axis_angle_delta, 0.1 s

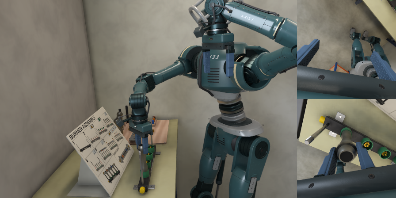R 495 59 148, 0 0 -100, 19 -98 0, 40. L 290 308 475, 1 0 -100, 0 -100 0, 110. Base. Camera 842 1045 615, -36 -90 -24, -92 39 -8

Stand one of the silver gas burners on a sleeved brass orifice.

right position: 0.0 0.0 -0.3; gripper: 3.0
left position: 0.0 0.0 0.0
